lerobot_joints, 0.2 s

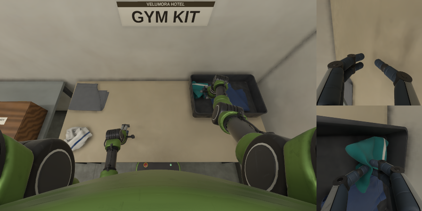R joints 18 33 37 1 -78 -21, 659 -372 112, 53 8 -84, 85 0 53, 0, tips 0 -8 144, 12 9 145, -12 7 145. L joints 6 -25 96 3 -70 -11, 367 226 72, 67 -7 -74, -74 1 -67, 24, tips 0 21 145, 12 -20 146, -12 -20 146. Torso joints 844. Base. Head 0 64. Camera 95 -1 1028, 44 0 -90, 0 -100 0
{"right_j1.pos": 18.0, "right_j2.pos": 33.0, "right_j3.pos": 36.8, "right_j4.pos": 0.9, "right_j5.pos": -78.3, "right_j6.pos": -21.1, "right_grip.pos": 0, "right_thumb_x.pos": 0.0, "right_thumb_y.pos": -8.2, "right_thumb_z.pos": 143.6, "right_index_x.pos": 11.5, "right_index_y.pos": 8.8, "right_index_z.pos": 145.5, "right_middle_x.pos": -11.5, "right_middle_y.pos": 7.3, "right_middle_z.pos": 144.8, "left_j1.pos": 6.5, "left_j2.pos": -24.7, "left_j3.pos": 96.3, "left_j4.pos": 3.4, "left_j5.pos": -69.9, "left_j6.pos": -10.5, "left_grip.pos": 19, "left_thumb_x.pos": 0.0, "left_thumb_y.pos": 21.2, "left_thumb_z.pos": 145.3, "left_index_x.pos": 11.5, "left_index_y.pos": -19.7, "left_index_z.pos": 146.5, "left_middle_x.pos": -11.5, "left_middle_y.pos": -20.4, "left_middle_z.pos": 146.2, "t1.pos": 843.7, "forward.pos": 0.0, "left.pos": 0.0, "turn_left.pos": 0.0, "pan.pos": -0.1, "tilt.pos": 64.0}

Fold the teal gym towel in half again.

{"right_j1.pos": 18.3, "right_j2.pos": 32.6, "right_j3.pos": 36.4, "right_j4.pos": 0.7, "right_j5.pos": -78.2, "right_j6.pos": -21.6, "right_grip.pos": 0, "right_thumb_x.pos": 0.0, "right_thumb_y.pos": 20.1, "right_thumb_z.pos": 125.7, "right_index_x.pos": 11.5, "right_index_y.pos": -13.1, "right_index_z.pos": 133.9, "right_middle_x.pos": -11.5, "right_middle_y.pos": -13.7, "right_middle_z.pos": 133.8, "left_j1.pos": 6.5, "left_j2.pos": -24.7, "left_j3.pos": 96.3, "left_j4.pos": 3.4, "left_j5.pos": -69.9, "left_j6.pos": -10.5, "left_grip.pos": 19, "left_thumb_x.pos": 0.0, "left_thumb_y.pos": 21.5, "left_thumb_z.pos": 145.4, "left_index_x.pos": 11.5, "left_index_y.pos": -19.6, "left_index_z.pos": 146.5, "left_middle_x.pos": -11.5, "left_middle_y.pos": -20.8, "left_middle_z.pos": 146.2, "t1.pos": 843.7, "forward.pos": 0.0, "left.pos": 0.0, "turn_left.pos": 0.0, "pan.pos": -0.1, "tilt.pos": 64.0}
